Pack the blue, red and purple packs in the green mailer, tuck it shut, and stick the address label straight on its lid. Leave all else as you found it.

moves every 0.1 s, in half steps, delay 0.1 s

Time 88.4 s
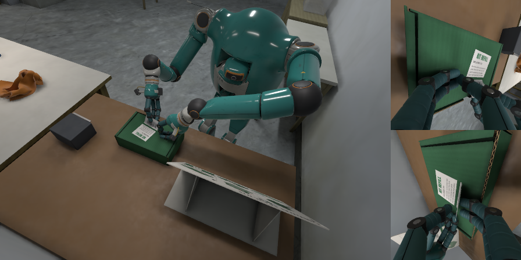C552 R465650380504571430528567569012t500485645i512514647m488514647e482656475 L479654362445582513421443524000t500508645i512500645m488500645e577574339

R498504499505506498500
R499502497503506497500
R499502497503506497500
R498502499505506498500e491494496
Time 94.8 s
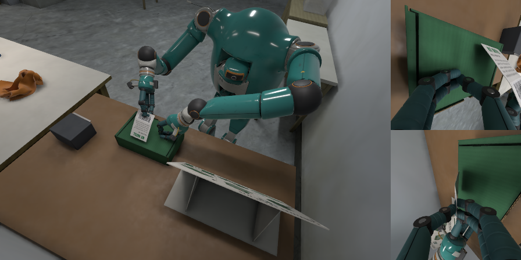C552 R461635372503561421520577560000t500494644i512506646m488505646e469647475 L479654362445582513421443524000t500509645i512501644m488501644e577574339

hold
Rt500528481i500475485
R500502500
hold
R502510501501498503500
R503524503502496505500
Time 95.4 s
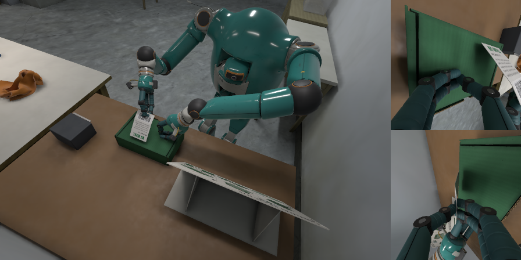C552 R461634372504560420520578560000t500494644i512506646m488505646e469647475 L479654362445582513421443524000t500509645i512501644m488501644e577574339

R504530506507496505500 L499504502
R505526510511498500500 L499488502
R504522512512498496500 L492476499
R504520512513500494500 L477470493t500498499
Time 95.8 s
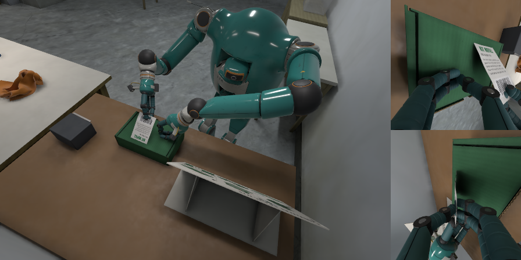C552 R462640374504564424517575564000t500494644i512506646m488505646e469647477 L479653363445583513421444524000t500508645i512499645m488499645e577573339

R505520510515500495500 L462476492t500498499
R504522508515500495500 L452484491
R502522507515500495500 L447494493
R502522505515500495500 L452502497
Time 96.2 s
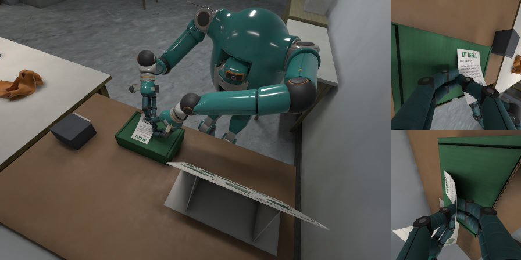C552 R463644376507572430519567571000t500494644i512506646m488505646e468646477 L472647361445583513421444524000t500508645i512498645m488498646e573574341

R501524503513500494500e504500491 L460508504t500498500
R501526503510500495500 L464514510
R500522500507500498500 L474518512
R500512500 L486522508t500498499
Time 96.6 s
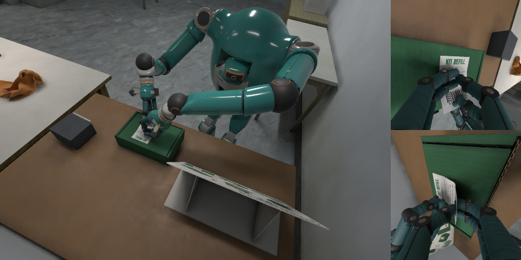C552 R464650377510578438522559577000t500494644i512506646m488505646e468646475 L462649361446583513421444524000t500507645i512498645m488498646e565578346

L495524502
L497524501t500498499
L498518499
hold
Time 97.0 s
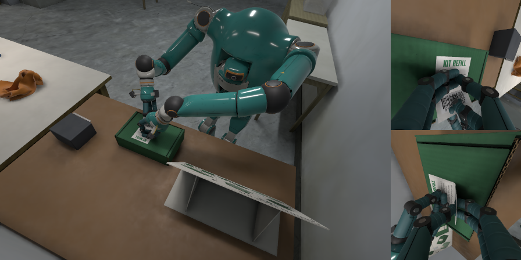C552 R464651377510578439522558578000t500494644i512506646m488505646e468646475 L460653362445583513421444524000t500507645i512499645m488499645e563581347

hold
L501498498
R500500500 L496484500
R500500500 L476482508
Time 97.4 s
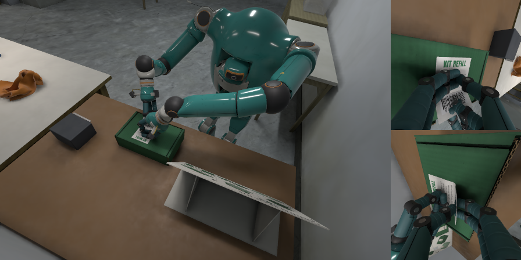C552 R464652377510578439522558578000t500494644i512506646m488505646e468646475 L460653362445583513421444524000t500508645i512499645m488499645e563581347

R500502500500500500500 L460492515
L470514512
L487526506
L497520501
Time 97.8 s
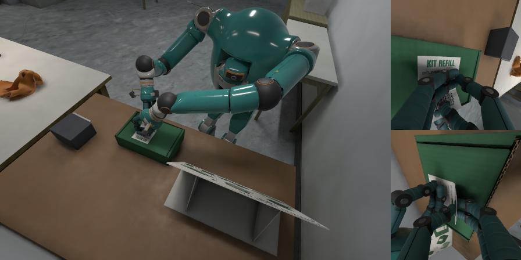C552 R464652377510578439522558578000t500494644i512506646m488505646e468646475 L454652364446583513421444524000t500507645i512498645m488498646e558583351

L503510499
L503496499
L512482496
L546480481e540466468
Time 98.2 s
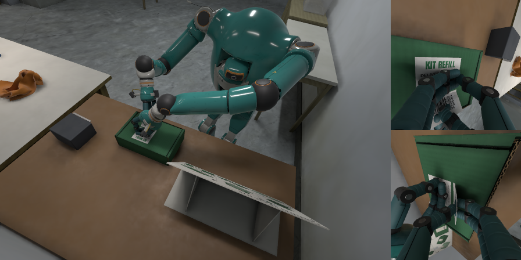C552 R463652378510578439522558578000t500494644i512506646m488505646e468646475 L454653365445583513421444524000t500508645i512499645m488499645e557584351

L576490469
L560514476
L522530491
L503524499
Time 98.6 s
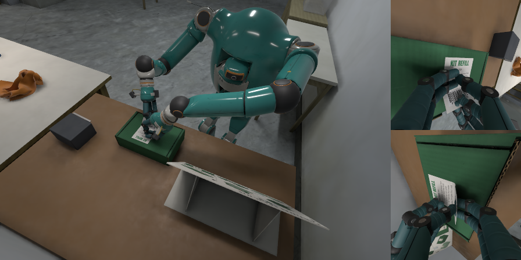C552 R464651377510578439522558578000t500494644i512506646m488505646e468646475 L466652360445582513421444524000t500507645i512498645m488498646e567578344

hold
L501496503
L498482506
L481482521
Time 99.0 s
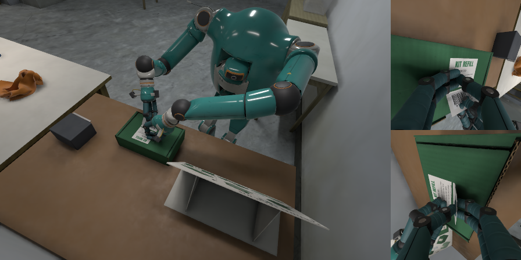C552 R464652377510578439522558578000t500494644i512506646m488505646e468646475 L466653360445583513421444524000t500508645i512499645m488499645e568579344

L468494533
L476514525
L490526509
L499524502
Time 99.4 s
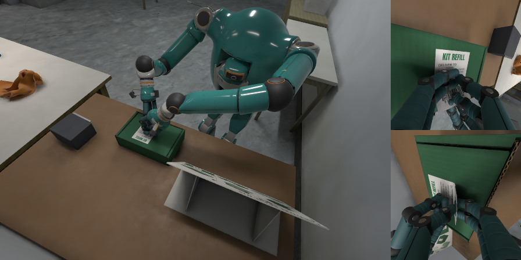C552 R464652377510578439522558578000t500494644i512506646m488505646e468646475 L461652365445583513421444524000t500507645i512498645m488498646e563579347

L502516501
L500516500
hold
hold
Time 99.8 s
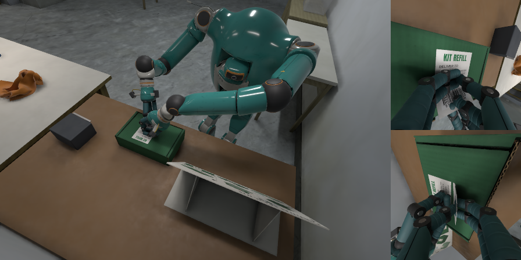C552 R464652377510578439522558578000t500494644i512506646m488505646e468646475 L461654365445582513421443524000t500508645i512500644m488500645e563580347

R499498497t500515492i500486493m500486493
R498496495t500501500i500499500m500499500
R498494493500498500500t500498500i500501500m500501500
R498496493500494500500t500497500i500503500m500503500
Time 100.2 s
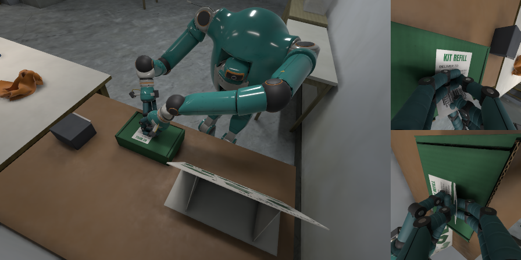C552 R464651377510578439522558578000t500494644i512506646m488505646e468646475 L461654365445582513421444524000t500508645i512500644m488501645e563580347

R498498493500488500500t500497499i500503499m500504499
R500498496500480500500t500493500i500507500m500509500
R500498500500474500500t500493500i500508500
R501498503500470500500t500494501i500508501
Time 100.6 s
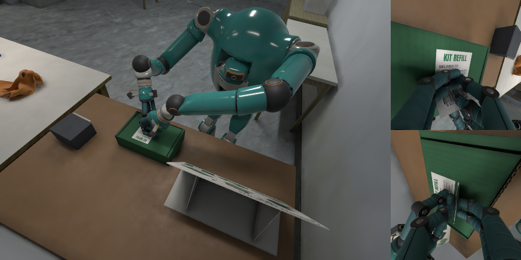C552 R463651376516578440515558580003t500489644i512510646m488509646e466644473 L461654365445583513421444524000t500508645i512500644m488501645e563580347

R501500503500468500500 Lt500498499
R501500503500470500500i500503500
R501500503500478500500i500501500 Lm500497501
R501500503500486500500
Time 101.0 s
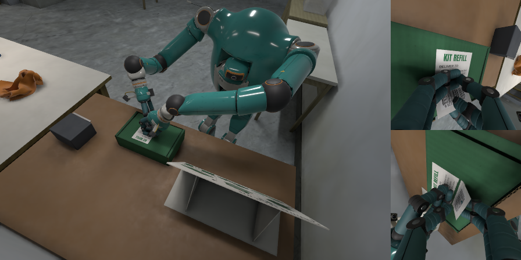C552 R464650377529578445496558581016t500484645i512518647m488515646e463640472 L461654365445583513421444524000t500508645i512501644m488501645e563580347

R499500502i500499499
Ri500498499
Ri500497499
Li500497501
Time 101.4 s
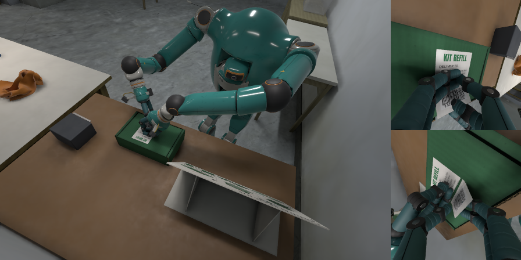C552 R464650377533578447491559581016t500484645i512519647m488515646e462639472 L461654365445583513421444524000t500508645i512501644m488500644e562580347

Ri500497499
R501500503i500497500
R502500507i500497500
R503500510
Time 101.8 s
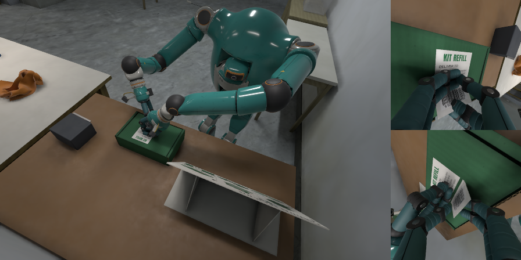C552 R464650378532578447491558581015t500484645i512517646m488515646e462639472 L461654365445583513421444524000t500508645i512500644m488500644e562580347

R505500510i500497499e505508504
R506498513i500497499
R505498515
R504498512
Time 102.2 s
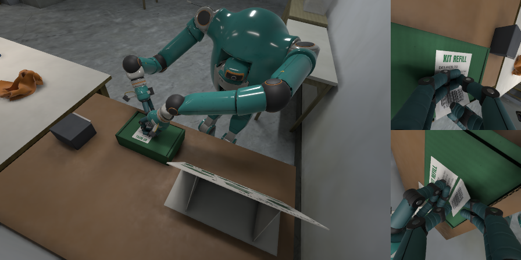C552 R465651380532578447491559581015t500484645i512515647m488515646e463641473 L461654365445583513421444524000t500508645i512500644m488500644e562580347

R504498512
R503496510i500499498
hold
Ri500500498
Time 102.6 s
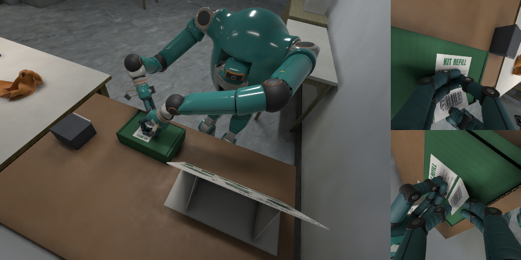C552 R466650381532578447491559580014t500484645i512514647m488515646e463641475 L461654366445583513421444524000t500508645i512501644m488500644e562580347

hold
R499498502500502500500
R497500497501512498500
R496500492501522498500i500500499
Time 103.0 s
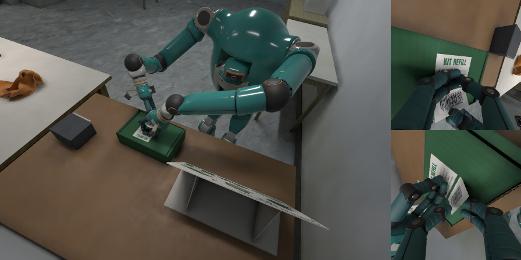C552 R466650381532578447491559580014t500484645i512515646m488515646e463642475 L461654366445582513421444524000t500508645i512501644m488500644e562580347

R495502490499530497500i500501500
R495504490500534496500
R495504492498536493500i500503501 Lt500498499
R494504493498534493500i500504502e522522504
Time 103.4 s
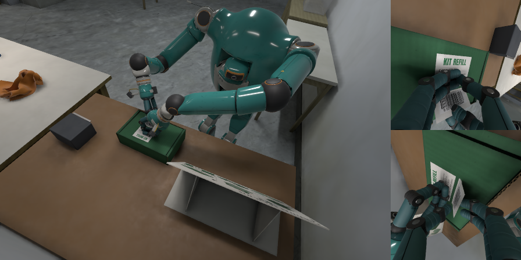C552 R466650380522577441509559580013t500484645i512513644m488515646e465644476 L461654365445582513421443524000t500508645i512501644m488500644e562580347

R495502496497532490500 Li500497502
R494500498495534490500i500501501
R496500499496534488500
R496502499497532486500i500499500
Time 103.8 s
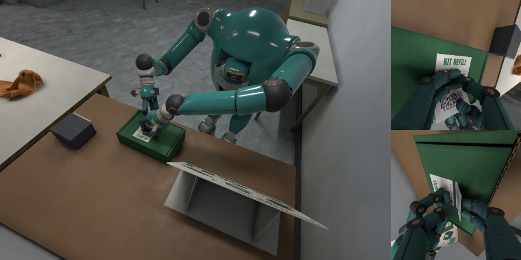C552 R464650379511575434534559573015t500484645i512516646m488515646e470648477 L461654365445582513421444524000t500509645i512501644m488501644e562580347

R494502498495532485500
R494500500495532485500
R496500500495530485500
R496500500495526485500
